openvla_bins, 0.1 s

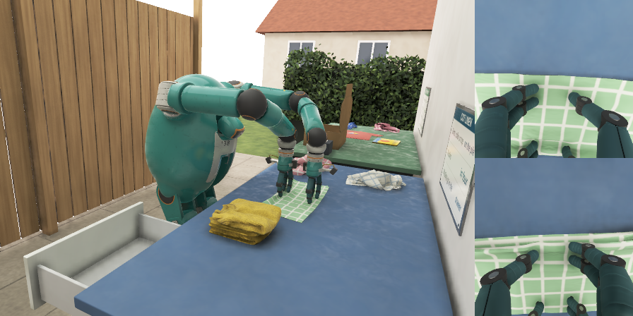R 184 131 1289, -3 97 26, 46 -22 86, 46, tips 0 -32 146, 12 30 146, -12 31 146. L 286 151 1235, -1 97 26, -47 22 -86, 45, tips 0 31 145, 12 -31 147, -12 -31 146. Base. Camera 1290, 4 -97 -26

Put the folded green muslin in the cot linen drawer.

128 128 128 128 128 128 77 128 130 128 128 126 128 128 126 128 128 128 128 128 128 128 79 128 126 128 128 130 128 128 130 128 128 128 128
